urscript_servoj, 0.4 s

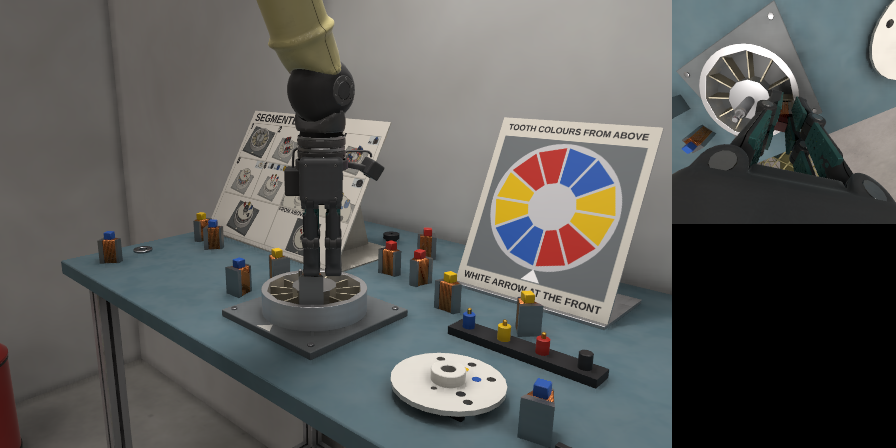R joints 147 6 -3 121 -8 -26 46, 624 -274 107, 0 0 -100, -70 -72 0, 16. Torso joints 656. Base. Camera 92 -854 368, 67 70 -26, 72 -69 0
servoj([2.5620, 0.0975, -0.0457, 2.1137, -0.1425, -0.4487, 0.8086])
rq_move(220)
set_torso([0.656])
set_base([0.000, 0.000, 0.0000])

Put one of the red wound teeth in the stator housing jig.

servoj([2.5203, 0.0955, -0.0466, 2.1140, -0.1408, -0.4064, 0.8075])
rq_move(254)
set_base([0.000, 0.000, -0.0001])
